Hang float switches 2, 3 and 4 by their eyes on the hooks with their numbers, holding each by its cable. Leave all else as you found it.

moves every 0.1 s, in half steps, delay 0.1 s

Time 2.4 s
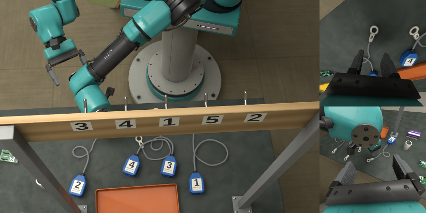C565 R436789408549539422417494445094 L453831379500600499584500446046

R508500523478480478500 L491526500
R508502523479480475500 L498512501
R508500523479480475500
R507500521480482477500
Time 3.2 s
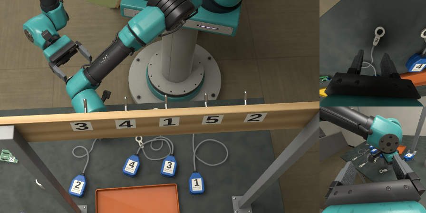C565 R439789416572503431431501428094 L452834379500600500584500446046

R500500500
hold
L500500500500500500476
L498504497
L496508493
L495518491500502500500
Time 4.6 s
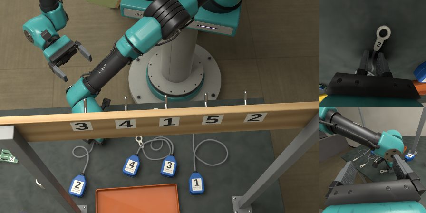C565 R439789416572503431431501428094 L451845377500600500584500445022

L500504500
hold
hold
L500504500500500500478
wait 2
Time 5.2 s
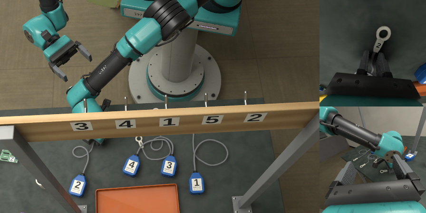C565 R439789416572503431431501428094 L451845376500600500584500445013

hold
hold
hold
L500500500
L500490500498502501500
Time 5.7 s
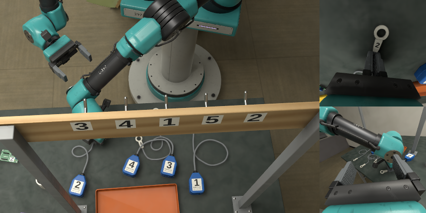C565 R439789416572503431431501428094 L451845377500600500584500445006

L500474500496506500500
L499448498490512499500
L498426492487520498500
L496406484483526498500
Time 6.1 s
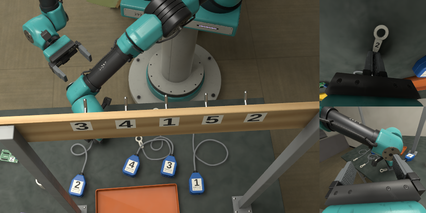C565 R439789416572503431431501428094 L451838376500600495580497440006

L492398474478528498500
L489396460474526499500
L487402448472524500500
L482404439470522501500
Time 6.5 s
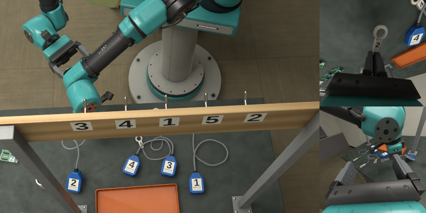C565 R439789416572503431431501428094 L449817369499598479566485427006

L480408436469522502500
L479408438469520502500
L481402446469520499500
L484396459469520497500
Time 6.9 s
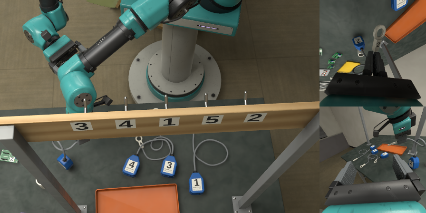C565 R439789416572503431431501428094 L445793354494590456552465422006

L487394468470520496500
L490390478471520493500
L494388485472520491500
L505388493473520488500
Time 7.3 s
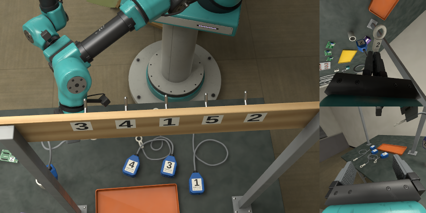C565 R439789416572503431431501428094 L443769349490579439537446425006

L521396497476520486500
L544400501480520481500
L562412504483516478500
L576418508484516475500
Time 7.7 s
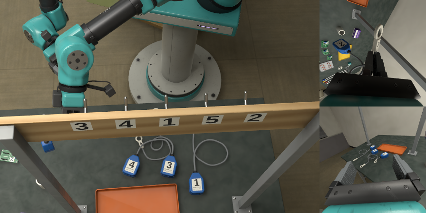C565 R439790416572503431431501428094 L449750349490571430520432429006

L583428509485516474500
L588436510488514475500
L591440511490514474500
L594444512489514472500
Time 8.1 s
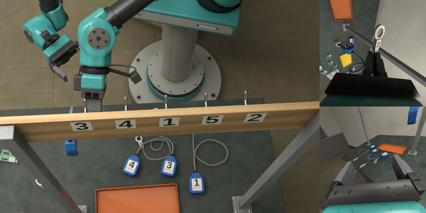C565 R439789416572503431431501428094 L467735351495564424498423436006

L598450511489514472500
L600452510488512475500
L603452511488512475500
L600456510490510474500
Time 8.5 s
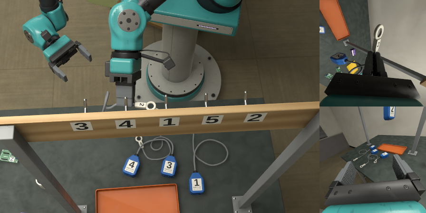C565 R439789416572503431431501428094 L489723354500558418476421444006

L600454510490508474500
L599454509488508475500
L601450508486508476500
L597448505486506476500
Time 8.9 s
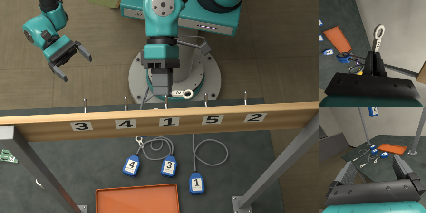C565 R439789416572503431431501428094 L513712357505549413454424454006

L593444503486504478500
L589442498486502480500
L580442496485502481500
L564444492486500483500
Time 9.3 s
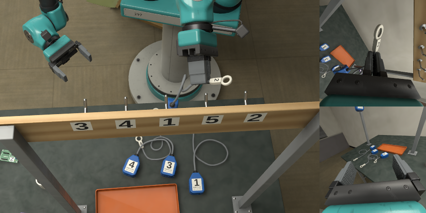C565 R439789416572503431431501428094 L531701357509540409442428462006

L549450489488500486500
L533456486490500490500
L520462486489500492500
L509474488493500495500
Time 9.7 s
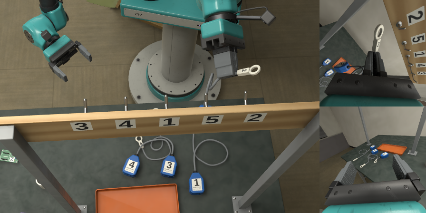C565 R439790416572503431431501428094 L540691355512531406435431469006

L505484493496500497500
hold
hold
hold
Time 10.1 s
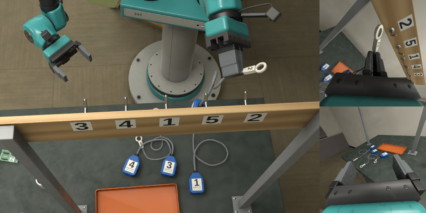C565 R439789416572503431431501428094 L541688353513528405434431471006

L500500500
hold
hold
hold
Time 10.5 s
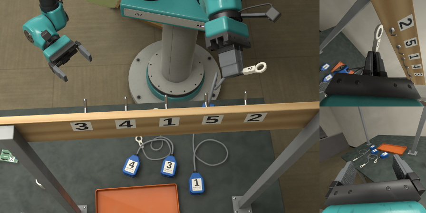C565 R439789416572503431431501428094 L541688353513528405434431471006

hold
hold
hold
hold
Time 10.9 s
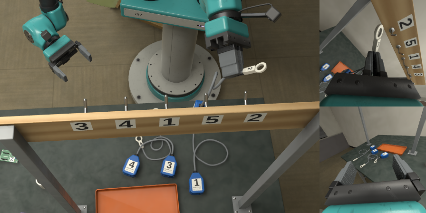C565 R439789416572503431431501428094 L541688353513528405434431471006

hold
hold
hold
hold
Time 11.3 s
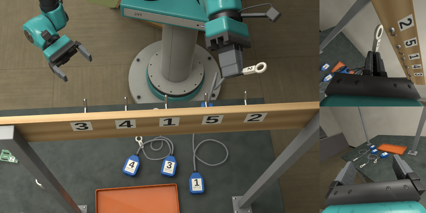C565 R439789416572503431431501428094 L541688353513528405434431471006

hold
hold
hold
hold
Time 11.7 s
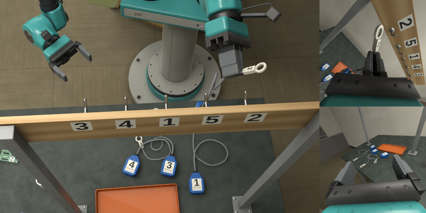C565 R439789416572503431431501428094 L541688353513528405434431471006

hold
hold
hold
hold
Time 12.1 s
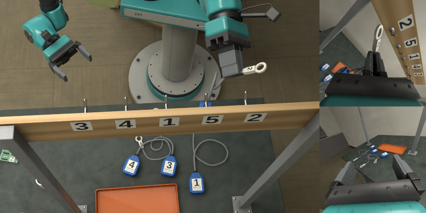C565 R439789416572503431431501428094 L541688353513528405434431471006

hold
hold
hold
hold
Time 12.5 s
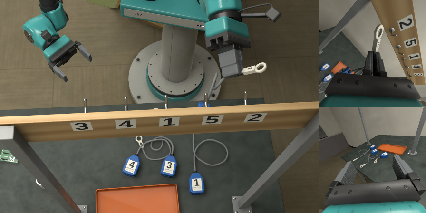C565 R439789416572503431431501428094 L541688353513528405434431471006

hold
hold
hold
hold
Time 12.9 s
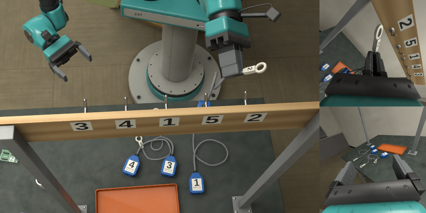C565 R439789416572503431431501428094 L541688353513528405434431471006

hold
hold
hold
hold
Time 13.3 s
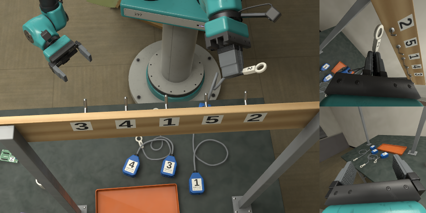C565 R439789416572503431431501428094 L541688353513528405434431471006

hold
hold
hold
hold
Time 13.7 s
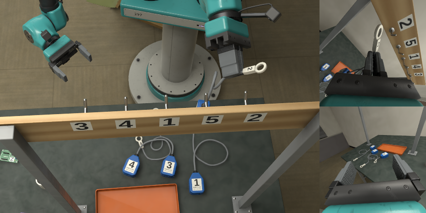C565 R439789416572503431431501428094 L541688353513528405434431471006

hold
hold
hold
hold
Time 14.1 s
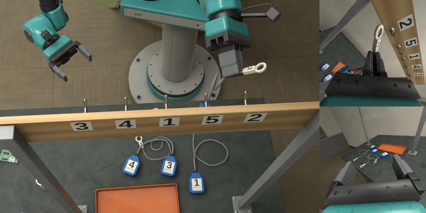C565 R439789416572503431431501428094 L541688353513528405434431471006

hold
hold
hold
hold
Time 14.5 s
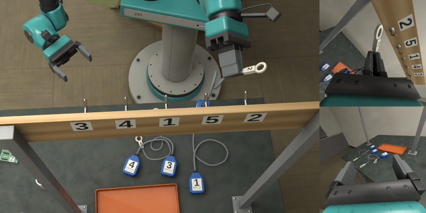C565 R439789416572503431431501428094 L541688353513528405434431471006

hold
hold
hold
hold
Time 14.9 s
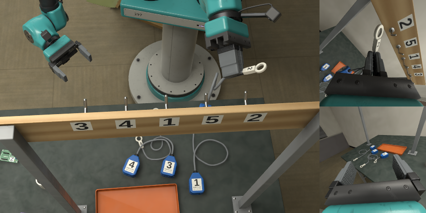C565 R439789416572503431431501428094 L541688353513528405434431471006

hold
hold
hold
hold
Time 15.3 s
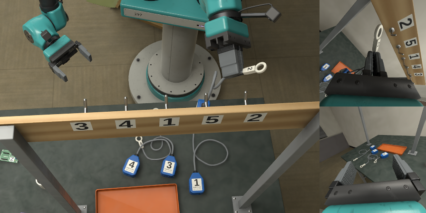C565 R439789416572503431431501428094 L541688353513528405434431471006

hold
hold
hold
hold
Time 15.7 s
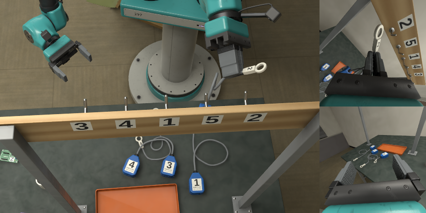C565 R439789416572503431431501428094 L541688353513528405434431471006

hold
hold
hold
hold
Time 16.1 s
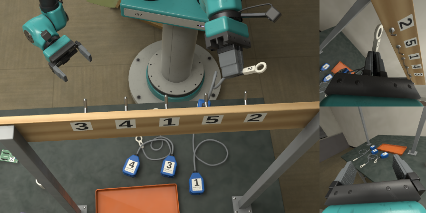C565 R439789416572503431431501428094 L541688353513528405434431471006

hold
hold
L500498500501500497500
L497496499503502494500
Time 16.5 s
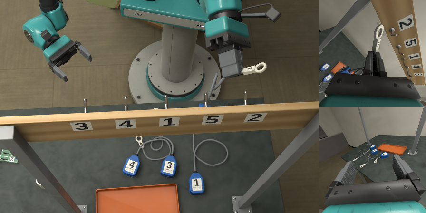C565 R439789416572503431431501428094 L541688353513528405433432470006

L496494500508508489500
L497492499510510485500
L497488499512512480500
L495488498514514476500
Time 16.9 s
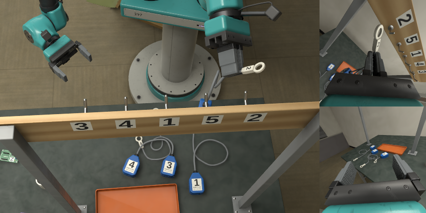C565 R439789416572503431431501428094 L540687353511533406426440471006

L496484500516514475500
L496484500516514475500
L497482499514514476500
L499482498514514476500
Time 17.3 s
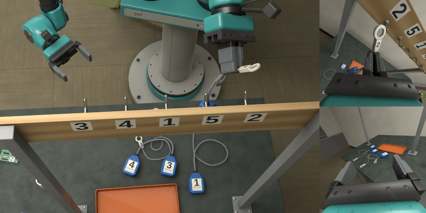C565 R439789416572503431431501428094 L539683353507542410413459474006

L497482499515514478500
L497482499513512479500
L499484498511508482500
L501488497508506486500
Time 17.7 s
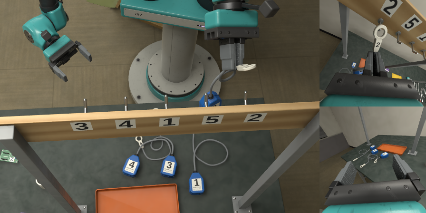C565 R439789416572503431431501428094 L539679353506551414405476479006

L501492497504506491500
L500494500502504495500
hold
hold
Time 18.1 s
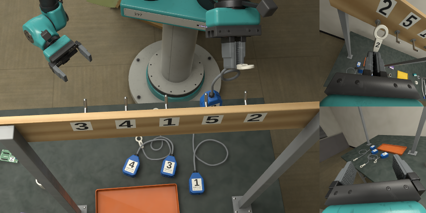C565 R439789416572503431431501428094 L539678352506553416403483482006

hold
hold
hold
hold
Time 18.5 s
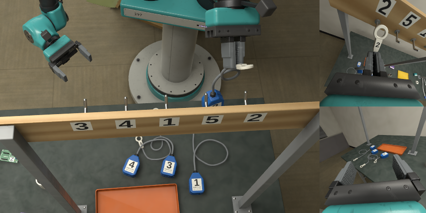C565 R439789416572503431431501428094 L539678352506553416403483482006

hold
hold
hold
hold
